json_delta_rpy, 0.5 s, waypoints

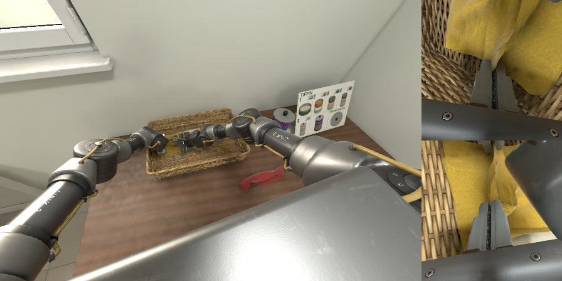R 666 7 44, 49 54 -69, 84 -7 54, 2. L 697 99 38, 55 8 -83, -84 7 -54, 3. Base. Camera 120 -23 783, 56 -19 -81, -32 -95 0

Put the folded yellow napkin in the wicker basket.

{"right": {"position": {"x": -5.4, "y": 0.5, "z": -5.6}, "rotation": {"roll": -0.1, "pitch": 1.0, "yaw": 0.0}, "grip": 0.03}, "left": {"position": {"x": -5.2, "y": 0.6, "z": -3.3}, "rotation": {"roll": -0.1, "pitch": 0.9, "yaw": 0.0}, "grip": 0.04}}
